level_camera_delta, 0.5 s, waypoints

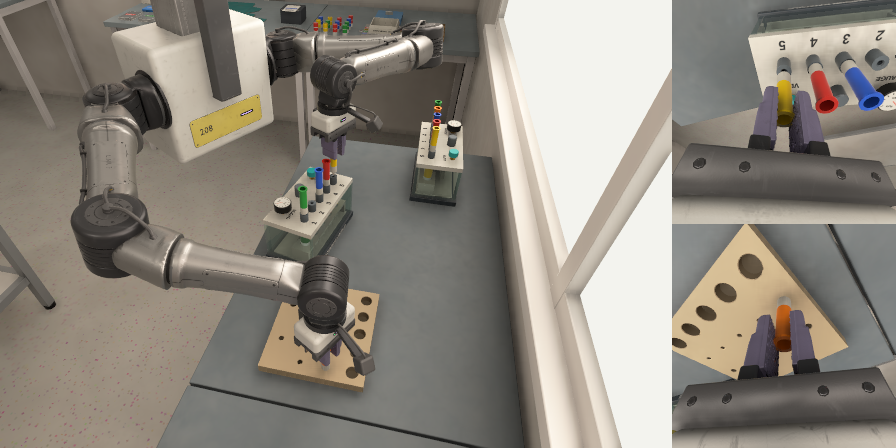R -14 660 397, 0 100 0, -67 0 -74, 15. L -2 521 831, 0 100 0, -65 0 -76, 15. Base. Camera 739, 0 67 74, 100 -1 0

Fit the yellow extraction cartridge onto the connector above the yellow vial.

R500500500500500500497 L499509500500464500496
